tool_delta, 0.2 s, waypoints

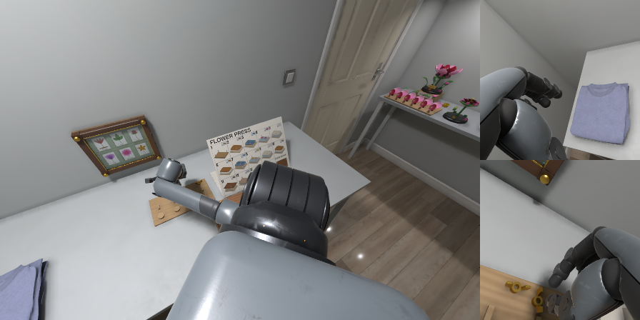R -286 673 535, 2 100 0, -22 1 98, 0, tips 17 35 122, 25 58 124, 6 44 74, -13 40 66. L -475 194 -78, 0 100 0, 94 0 -35, 96, tips 17 13 122, 29 -106 123, 6 -107 125, -18 -107 121. Base. Head -70 45. Camera 771, 0 70 71, 100 0 0

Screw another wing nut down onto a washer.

R516517530499501512505t500497501i500503501m500500501r500500501 L500500500500500500500 B500500500 E501500
